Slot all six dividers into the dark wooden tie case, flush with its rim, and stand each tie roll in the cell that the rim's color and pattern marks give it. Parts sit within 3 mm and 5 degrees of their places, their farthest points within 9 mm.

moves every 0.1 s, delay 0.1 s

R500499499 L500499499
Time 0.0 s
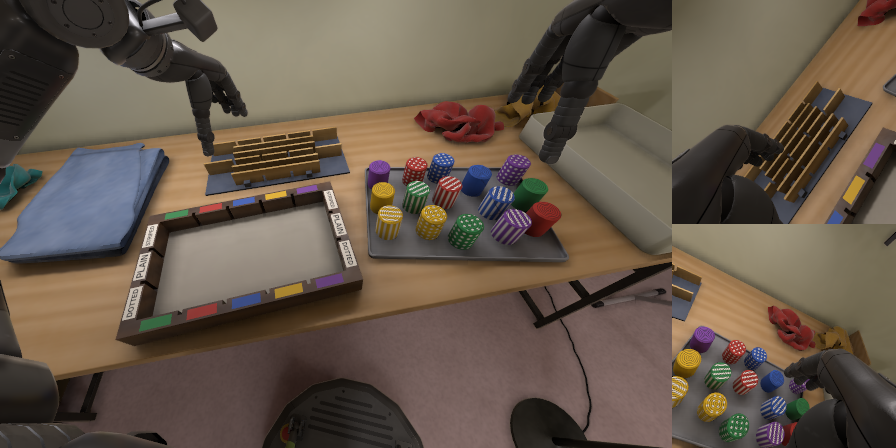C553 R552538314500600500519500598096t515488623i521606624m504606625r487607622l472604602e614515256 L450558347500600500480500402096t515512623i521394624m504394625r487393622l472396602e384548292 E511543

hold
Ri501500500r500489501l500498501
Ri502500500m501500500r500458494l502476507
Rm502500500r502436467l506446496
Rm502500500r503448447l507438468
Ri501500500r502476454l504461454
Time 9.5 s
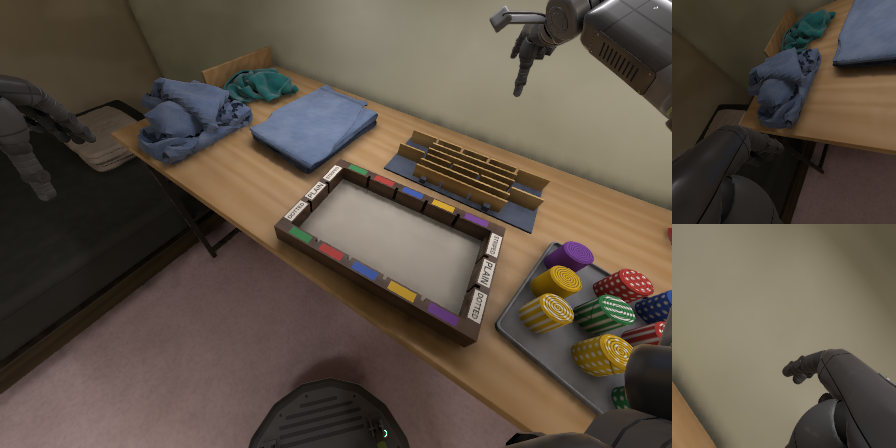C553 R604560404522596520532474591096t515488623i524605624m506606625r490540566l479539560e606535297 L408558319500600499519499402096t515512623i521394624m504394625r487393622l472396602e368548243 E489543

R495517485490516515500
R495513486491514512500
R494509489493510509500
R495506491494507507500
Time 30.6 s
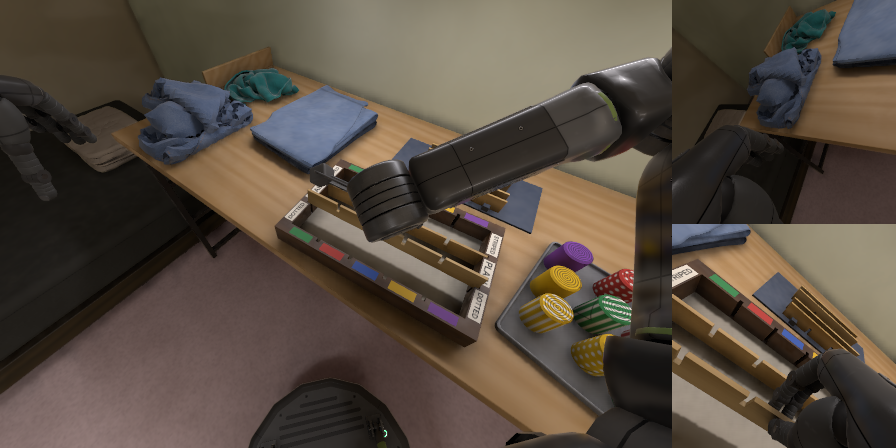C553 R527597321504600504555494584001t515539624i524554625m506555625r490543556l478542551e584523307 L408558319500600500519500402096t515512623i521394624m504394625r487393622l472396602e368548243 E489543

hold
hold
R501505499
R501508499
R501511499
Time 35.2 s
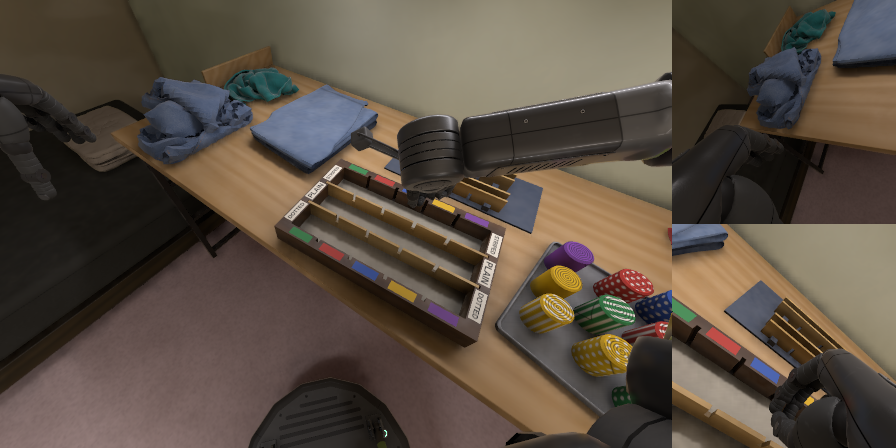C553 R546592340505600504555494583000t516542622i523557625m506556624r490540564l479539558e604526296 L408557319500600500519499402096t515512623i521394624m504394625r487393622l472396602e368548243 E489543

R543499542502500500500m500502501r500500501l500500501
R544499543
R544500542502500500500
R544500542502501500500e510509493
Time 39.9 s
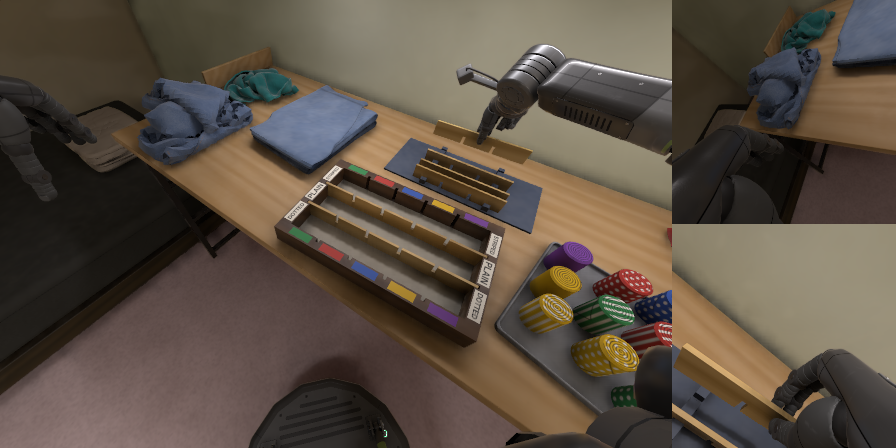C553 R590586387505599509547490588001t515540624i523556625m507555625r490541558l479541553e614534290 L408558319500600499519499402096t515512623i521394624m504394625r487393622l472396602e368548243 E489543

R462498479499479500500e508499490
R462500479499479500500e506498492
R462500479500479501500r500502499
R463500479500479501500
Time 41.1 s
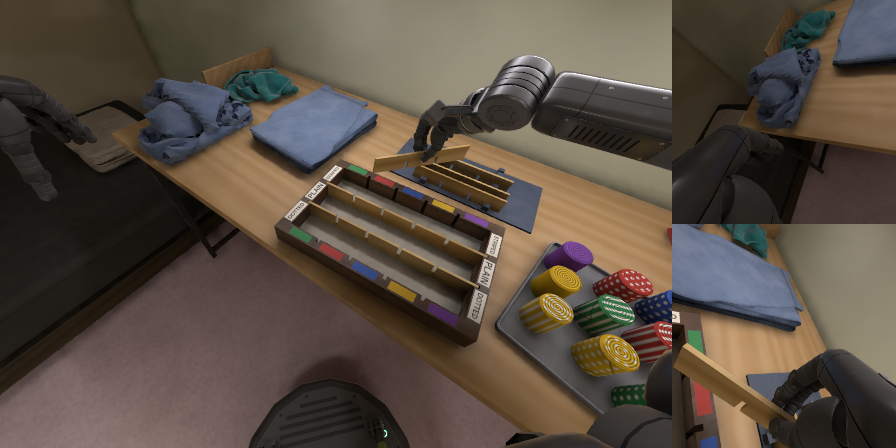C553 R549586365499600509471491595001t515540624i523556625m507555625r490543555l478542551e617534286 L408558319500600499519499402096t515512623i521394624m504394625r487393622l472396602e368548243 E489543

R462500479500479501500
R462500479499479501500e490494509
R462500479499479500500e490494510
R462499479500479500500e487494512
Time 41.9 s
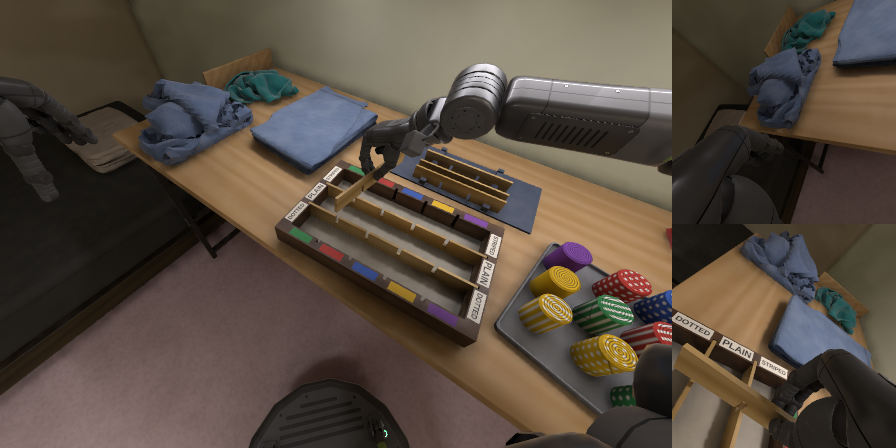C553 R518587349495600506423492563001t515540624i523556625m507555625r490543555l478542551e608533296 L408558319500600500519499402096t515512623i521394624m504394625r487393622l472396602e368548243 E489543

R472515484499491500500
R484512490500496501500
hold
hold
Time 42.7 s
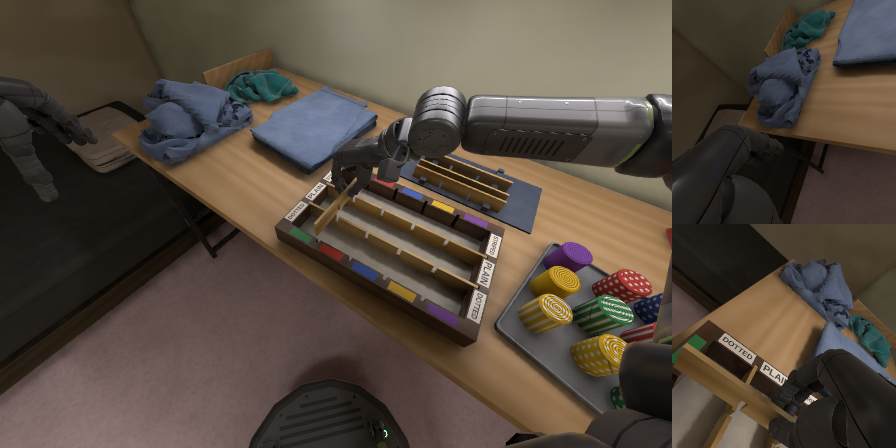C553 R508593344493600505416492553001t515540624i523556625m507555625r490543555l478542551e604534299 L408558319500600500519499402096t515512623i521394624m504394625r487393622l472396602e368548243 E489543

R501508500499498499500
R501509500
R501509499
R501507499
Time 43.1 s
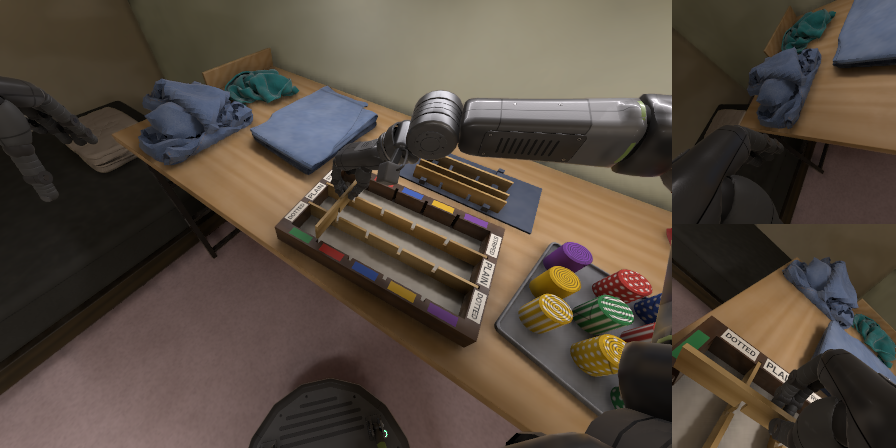C553 R508596344494600504415493552001t515540624i523556625m507555625r490543555l478542551e603535300 L408558319500600499519499402096t515512623i521394624m504394625r487393622l472396602e368548243 E489543

R501506499
R500506499
R500506499
hold
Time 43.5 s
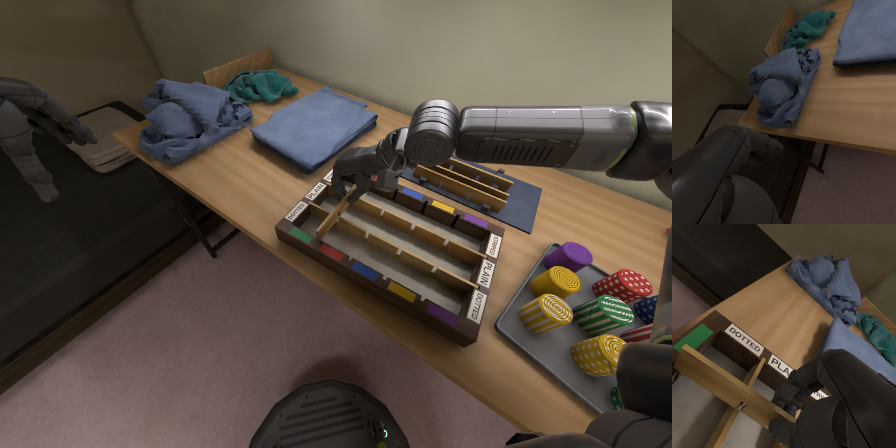C553 R508598344494600504415493552001t515540624i523556625m507555625r490543555l478542551e603536301 L408558319500600500519499402096t515512623i521394624m504394625r487393622l472396602e368548243 E489543

R501502500t501515494i499494498m499493497
hold
hold
R501503500
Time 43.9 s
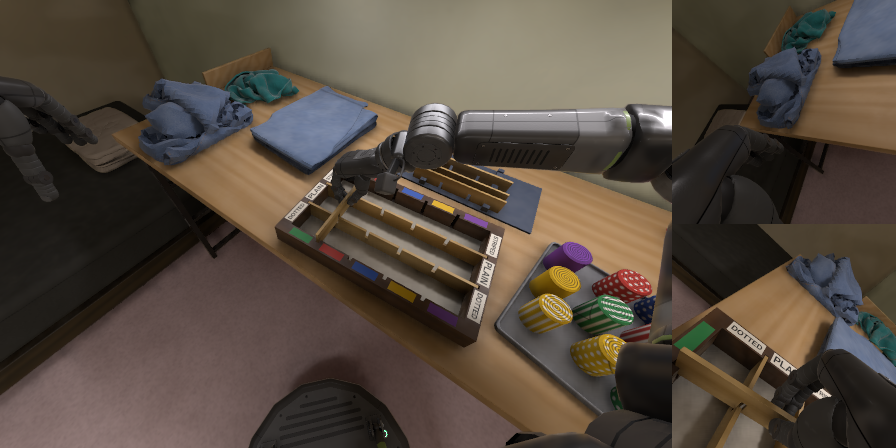C553 R508599344494600504415493552001t515540624i523556625m506555625r490543555l478542551e603536301 L408558319500600500519499402096t515512623i521394624m504394625r487393622l472396602e368548243 E489543

R501507500499500501500
R501509499
R501510499498500501500
R500511499498500501500
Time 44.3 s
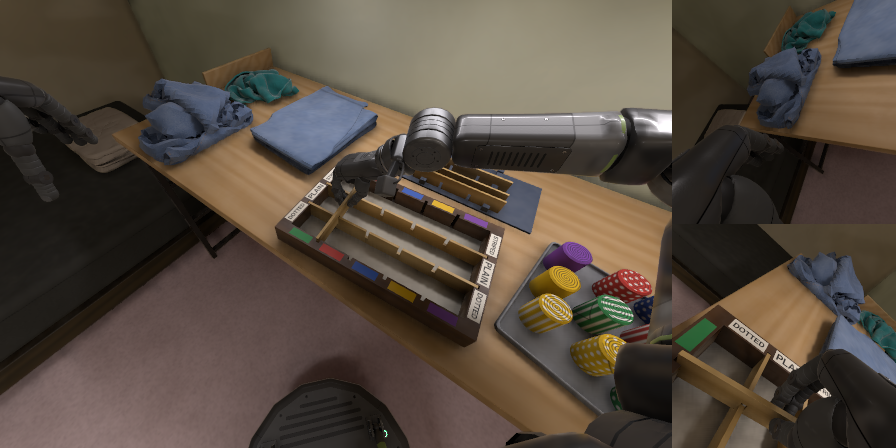C553 R508601344493600503415493552001t515540624i523556625m506556625r490543555l478542551e603537301 L408558319500600500519499402096t515512623i521394624m504394625r487393622l472396602e368548243 E489543

R501515500498500501500t501514495
R501515500498500501500
R501514500498500501500
hold
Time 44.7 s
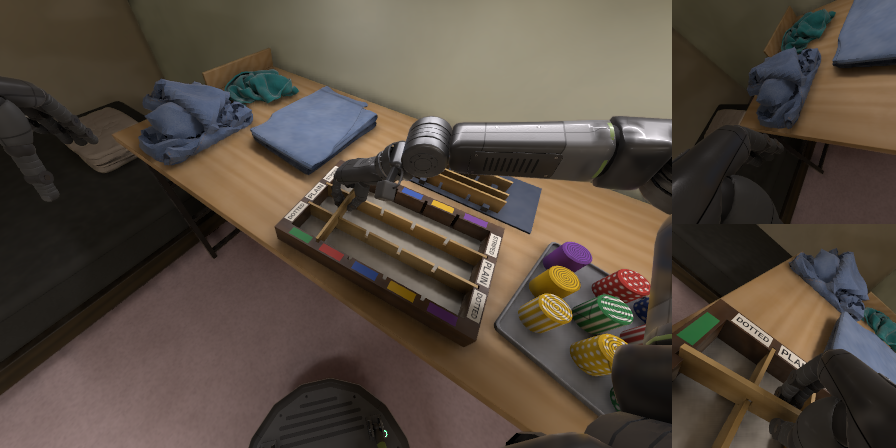C553 R508606344492600501415493552001t514540624i523556625m506556625r490543555l478542551e602540302 L408558319500600499519499402096t515512623i521394624m504394625r487393622l472396602e368548243 E489543

hold
R501506499
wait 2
R500503497500500499500
R500499495502500498500
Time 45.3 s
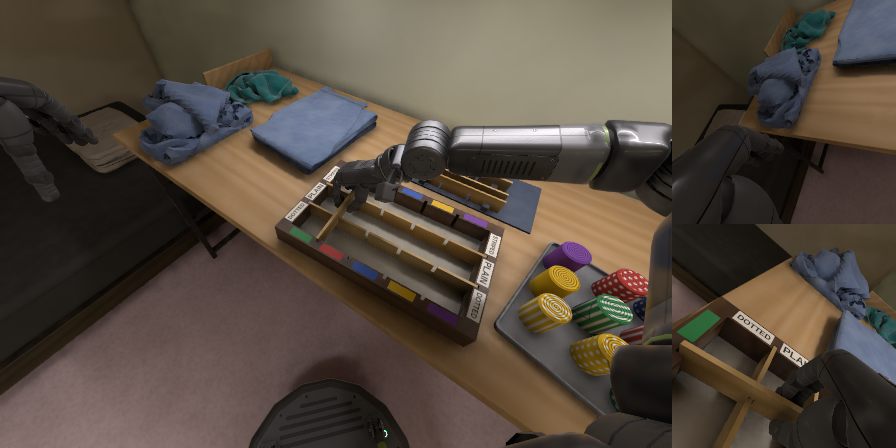C553 R508606345492600501415492552001t514539624i523555625m506555625r490543555l478542551e602540302 L408558319500600500519499402096t515512623i521394624m504394625r487393622l472396602e368549244 E489543

R499498494502500498500
R499497493
R500499494500500500500
R501501496498500502500e499497500
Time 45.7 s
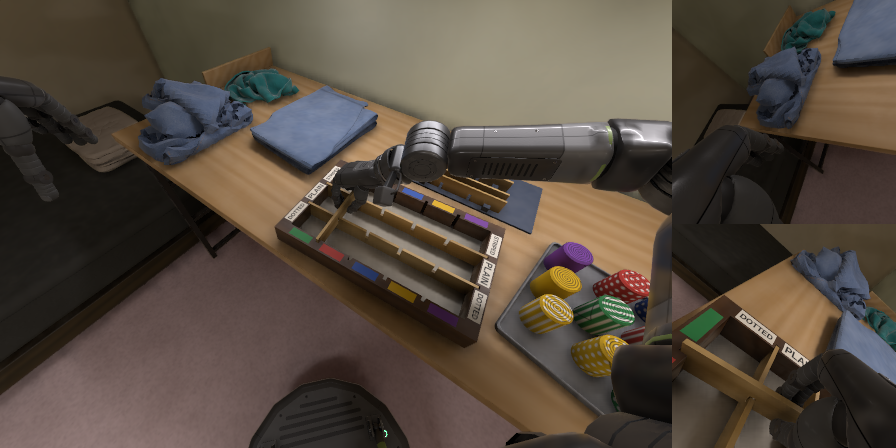C553 R508606343494600503415493552001t514540624i523556625m506556625r490543555l478542551e603539301 L408558319500600499519499402096t515512623i521394624m504394625r487393622l472396602e368548243 E489543

Re500500500
R500501497
hold
hold
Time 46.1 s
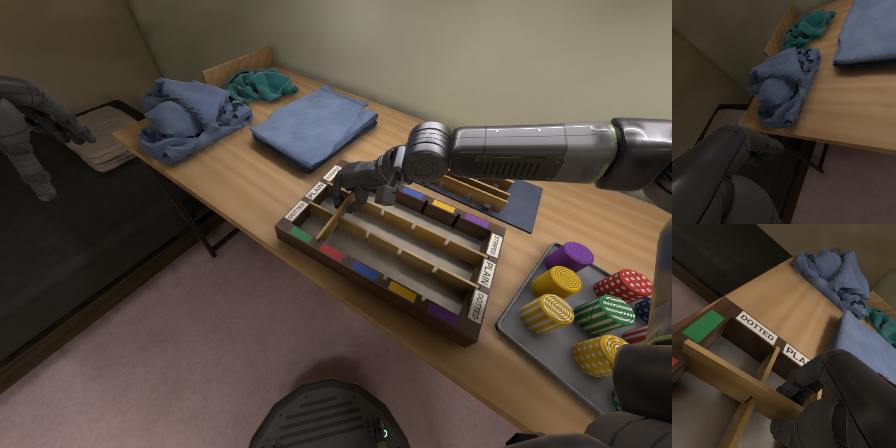C553 R508606343492600501415492552001t513540624i523556625m506556625r490543555l478542551e603539301 L408558319500600500519499402096t515512623i521394624m504394625r487393622l472396602e368548243 E489543

R500504498498500501500
R500508498497500501500
R501511499496500502500
R501512499496500503500
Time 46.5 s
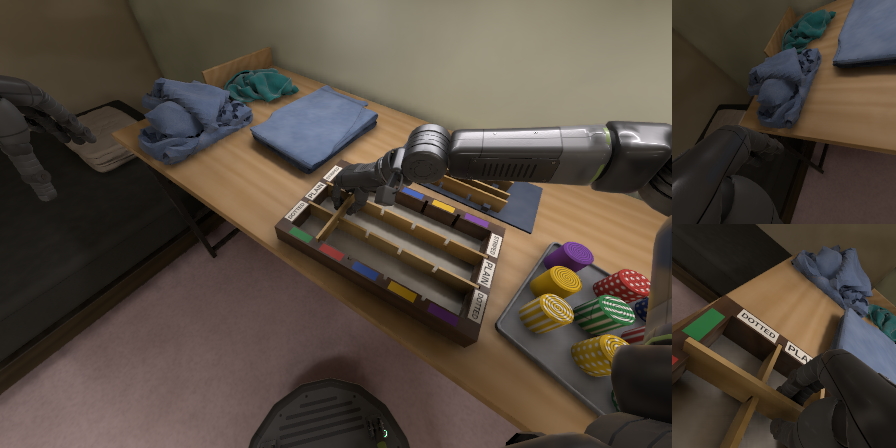C553 R508608343491600498415493553001t513540624i523556625m506556625r490543555l478542551e603540301 L408558319500600500519499402096t515512623i521394624m504394625r487393622l472396602e368548243 E489543

R501512499496500503500
R500511499496500503500
Rt503513495i499492497m499492496
hold
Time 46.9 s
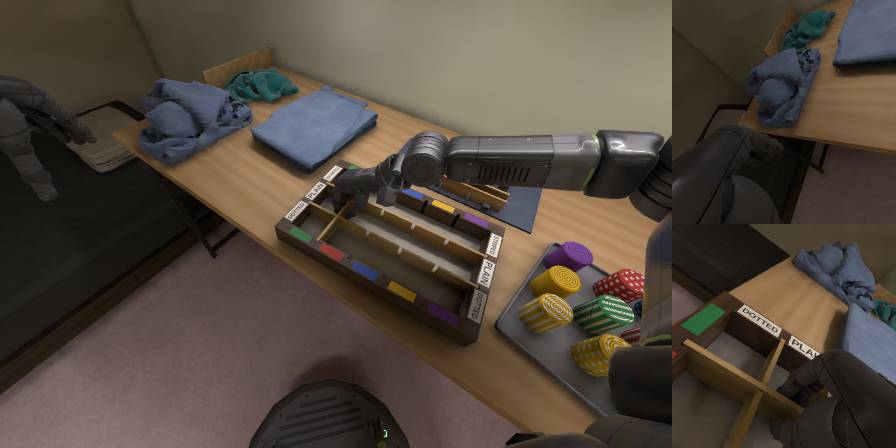C553 R508611344487599495416492553001t513540624i523556625m506556625r490543555l478542551e603543302 L408558319500600500519500402096t515512623i521394624m504394625r487393622l472396602e368548243 E489543

R501506498
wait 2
R501508498t504521491i498489496m500489495r500500501
R501510498t505527487i497486494m500486493
Rt506528487
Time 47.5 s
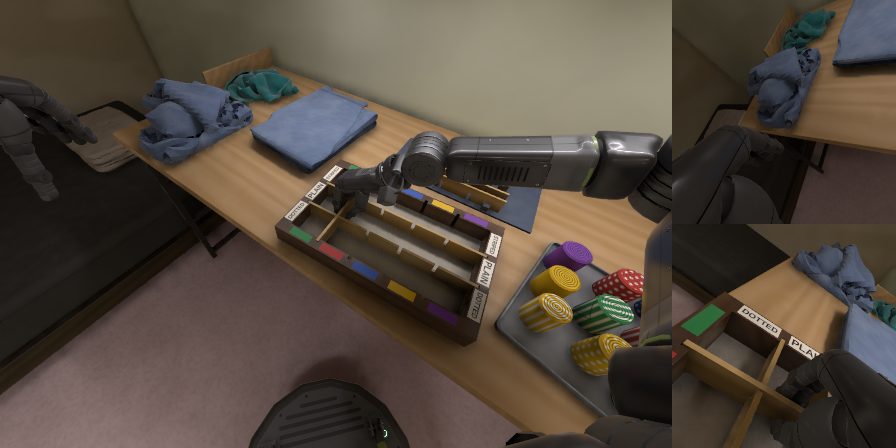C553 R508611344487599495416491553000t514540624i524555625m505555625r490543555l478542551e603543302 L408558319500600500519499402096t515512623i521394624m504394625r487393622l472396602e368548244 E489543

Rt505529486
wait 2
Rt502515494i498493497m499493496
Rt500499500i500499500m500499500
Ri500501500m500501500
R501510498498499499500t500498500i500502500m500502500
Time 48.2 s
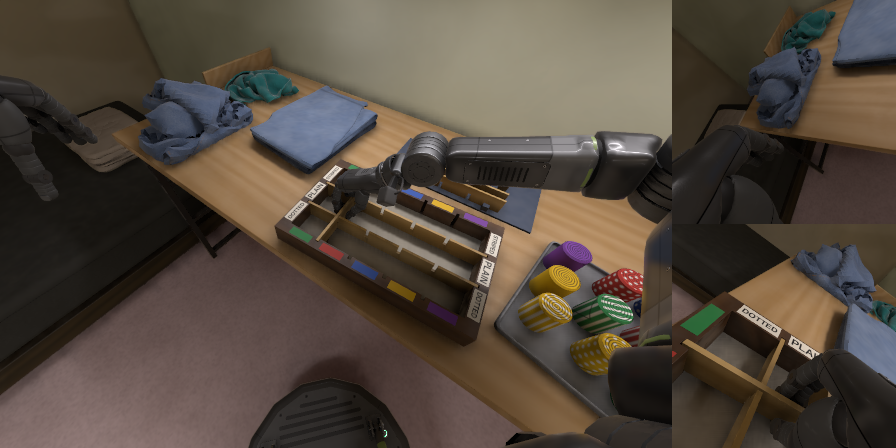C553 R508611344487599495416491553001t514540623i524556625m506556625r490543556l478542551e603543302 L408558319500600500519500402096t515512623i521394624m504394625r487393622l472396602e368548244 E489543

R501510497t500498500m500503500
Rt500496500i500503499m500503500
Rt500495501i500502500m500503501
Rm500503501
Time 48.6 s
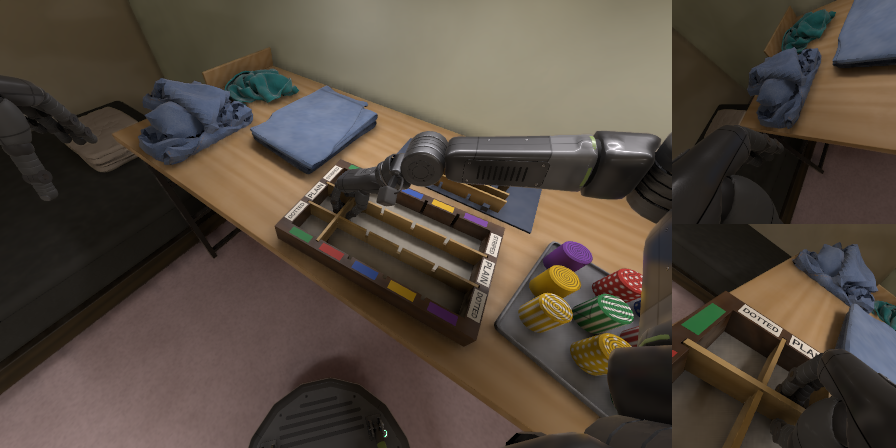C553 R508611344487599495415492553004t514539622i524559625m506558624r490543556l478542551e603543302 L408558319500600500519500402096t515512623i521394624m504394625r487393622l472396602e368548244 E489543

R501505498t500494501m500504501
R501498498t501493502
R501484498m501504502r500500499e501491498
R501466498t501494502e504485495
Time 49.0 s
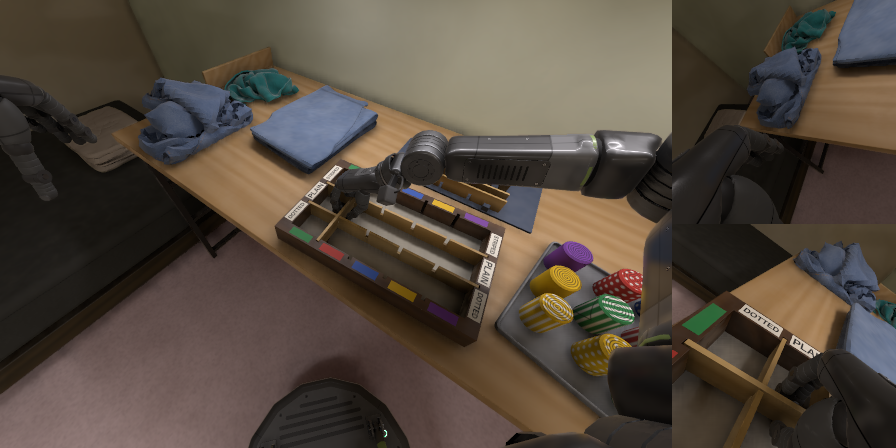C553 R508610343488599493415493553012t514534624i524560625m506561625r490543556l478542551e603542301 L408558319500600499519499402096t515512623i521394624m504394625r487393622l472396602e368548243 E489543

R500459498501500498500t501502501i499495500m500497501r500497510l501497509e501480496
R500470498504500493500t501505500m500494500e494478500
R500486499505501490500t500506500i500495500m500494499e491482503
R501499500505501491500t500506500i500495500m500494499e491489504
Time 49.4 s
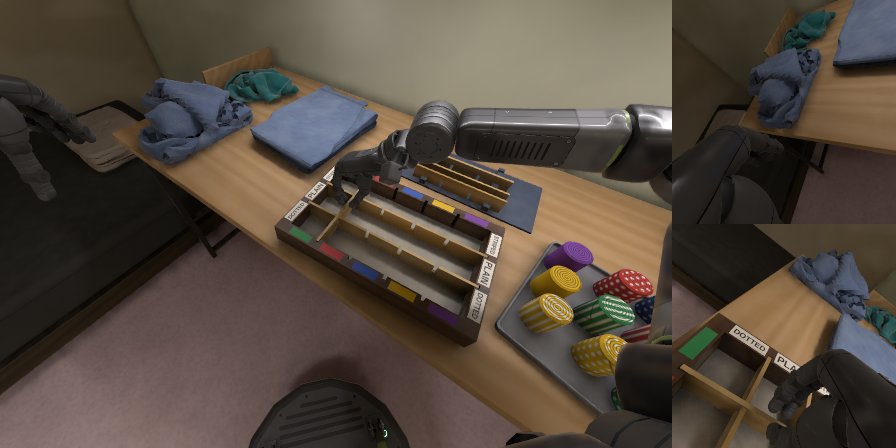C553 R508598343495600497415497553004t515537624i524555625m507557626r490540565l479539559e602535301 L408557319500600500519500402096t515512623i521394624m504394625r487393622l472396602e368548243 E489543

R501503501503500494500i500495500m500494500
R501502500t500505500
Rt500505498i499497499m500498499
Rt501511496i499494498m499495497r500500498l500500498
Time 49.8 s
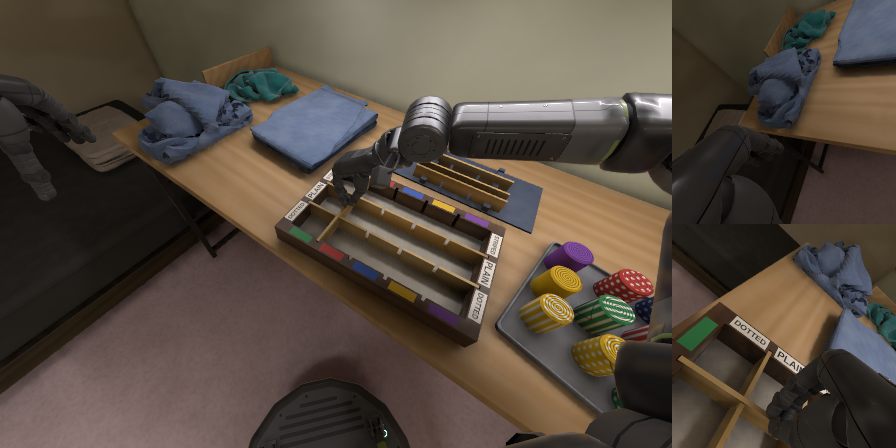C553 R509599343500600500415500553000t515541625i524551626m507552626r490540566l479539560e600533302 L409557319500600500519499402096t515512623i521394624m504394625r487393622l472396602e368548243 E489543

Rt502516494i498492497m499493496r500500497l501500497
Rt501508498i499496499m499496499
Rt500503499i499498499m500499500r500500497l501501497
R501500499r500500497l500500497
Rl500500498
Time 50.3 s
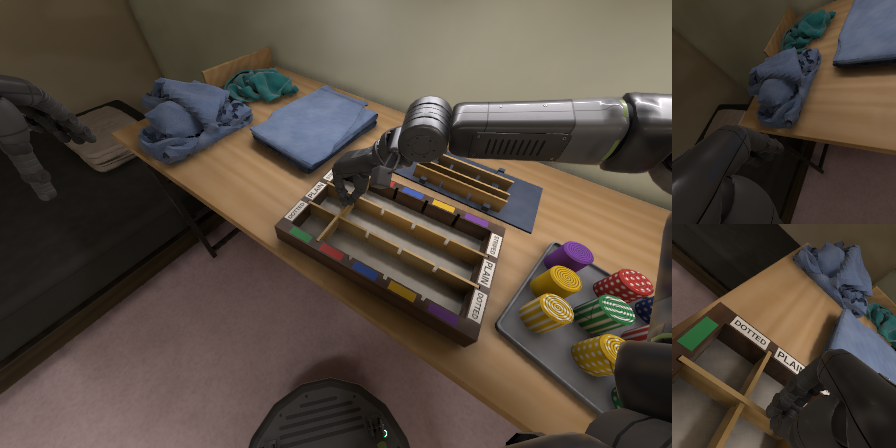C553 R509599343500600500415500553000t515543624i524551626m506551625r490540563l479539557e600534302 L408558319500600500519499402096t515512623i521394624m504394625r487393622l472396602e368548243 E489543

Rr500501499l500501499
R501500499
Rl500501500
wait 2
R501502499
R501505499
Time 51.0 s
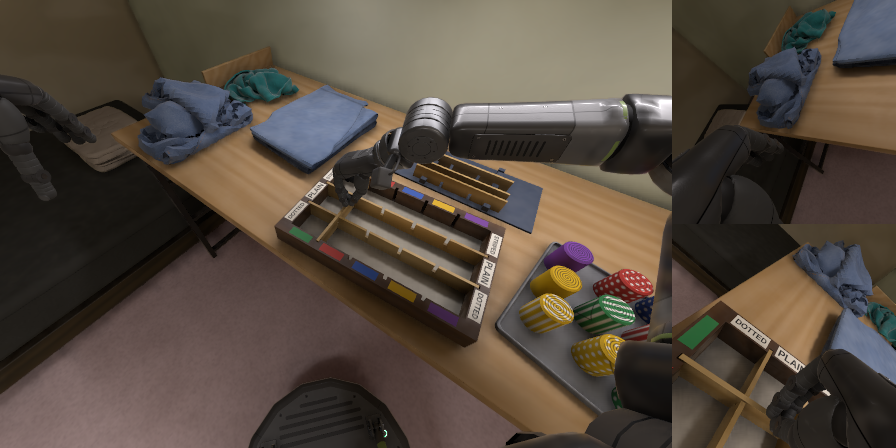C553 R509600343500600500415500553000t515542624i524551625m506551625r490541560l479540555e601534301 L408558319500600499519499402096t515512623i521394624m504394625r487393622l472396602e368548243 E489543

R501508499
R500508499
R500508499
hold
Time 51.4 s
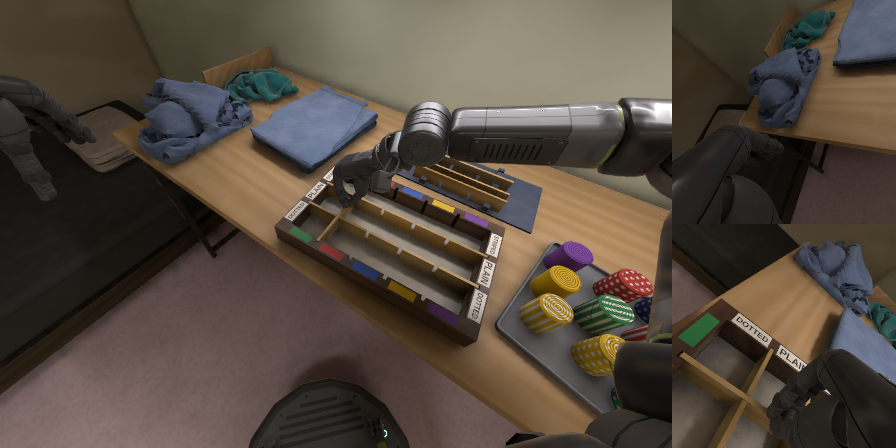C553 R509601344499600500415499553000t514542624i523549625m506550625r490541560l479540555e600535302 L408558319500600500519500402096t515512623i521394624m504394625r487393622l472396602e368548243 E489543

Rt501505499
hold
Rt501505499
R502504498t501504499i501502501m500501500
R502500498t501499499i501506501m500505500r500500502l500500502
R502495498t500493500i501511502m500509501l500499504
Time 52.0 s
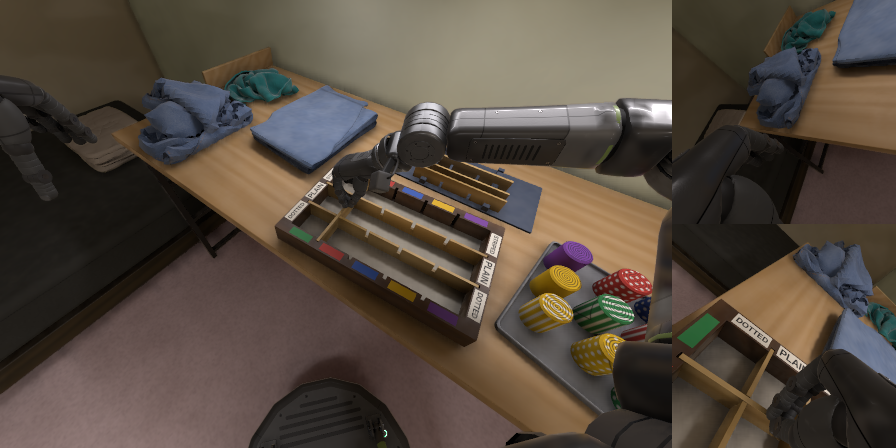C553 R509601344500600500415500553000t514541624i523549625m506552625r490541561l479540555e600535302 L408558319500600499519499402096t515512623i521394624m504394625r487393622l472396602e368548243 E489543

R501491498t500491500i502513502m500508501
R501490499i500509500r500500502
R501493499i500503499l500500501
R501497499t501500500i499500499m500501500r500500502
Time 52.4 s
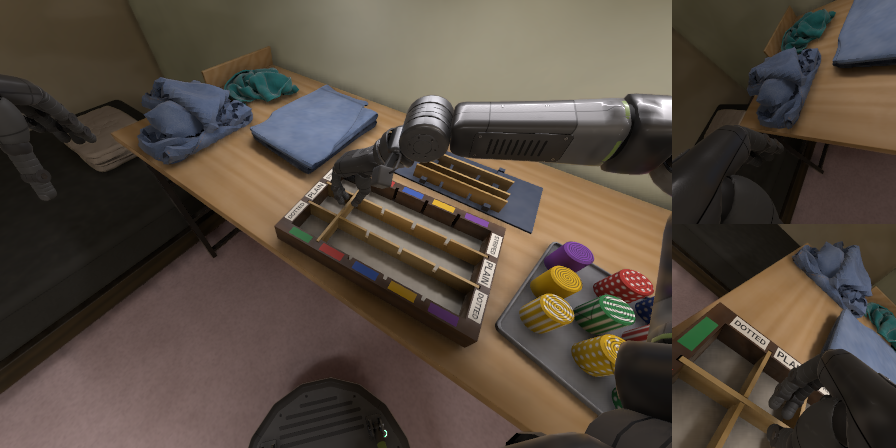C553 R509599343500600500415500553012t514533624i524561625m506560626r490541563l478539559e601534301 L408557319500600500519499402096t515512623i521394624m504394625r487393622l472396602e368548243 E489543

Rr500500502l501500501
hold
R501499500500501500500t500502500i500498500m500498500r500499502
R506499502500504500500t500503499i500499500m500498499r500499501
R512498505501507500500t501508498i499497499m500495498r500500499l500500498
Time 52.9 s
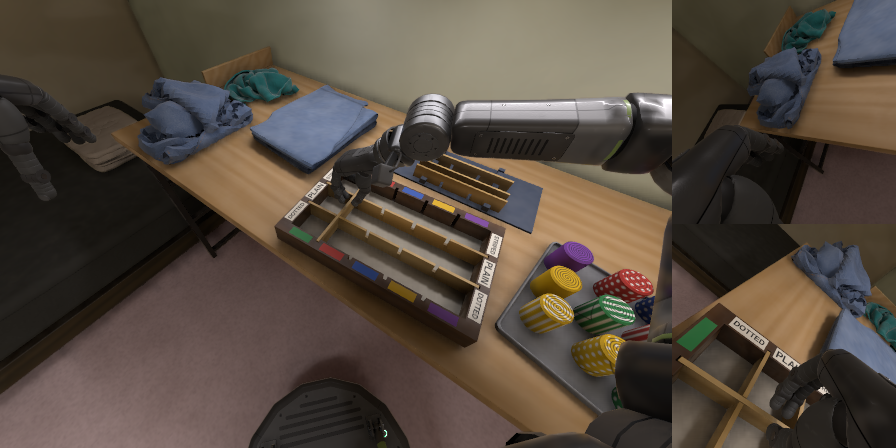C553 R510598344500600500416500554009t515535624i524560625m506559625r491540566l479539560e601534301 L408558319500600500519499402096t515512623i521394624m504394625r487393622l472396602e368548243 E489543

R522497509501513501500t500502500i500499500m500499500r499500500l500499500e513499490
R530497513501517501500t500505498i500497499m500497499r499500499l500500499e516498487
R535497516501520501500t501509497i500495498m500496498r500500497l500500498e518499485
R536497517501521501500t500497501i500500501m500502501r500500501l500500501e515501487
